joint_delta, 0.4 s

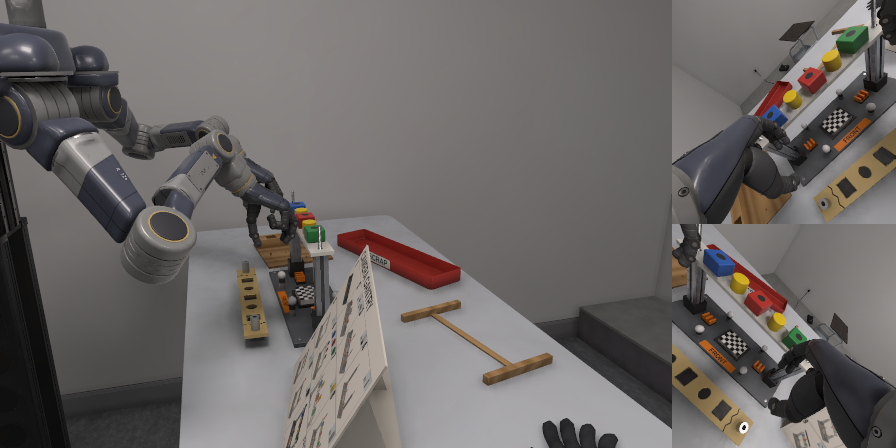R joints 34 51 -84 110 23 -85 53, 459 -43 980, 1 0 -100, 97 23 1, 46, tips 15 16 124, 24 77 125, 6 78 126, -10 40 64, -21 40 58. L joints 74 63 -96 116 42 -65 35, 458 230 980, 1 0 -100, -99 17 -1, 46, tips 15 -16 124, 24 -78 125, 6 -77 125, -10 -40 65, -22 -39 59. Torso joints 659. Base. Camera 372 -1140 1340, 20 94 -29, 98 -21 -2

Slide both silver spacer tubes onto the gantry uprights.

R641389315500335559578499t500500500i500499500m500500500r500500501l500499502 L639405333482330579542500t500500500i500500500m500500500r500500501l500500500 B500500500
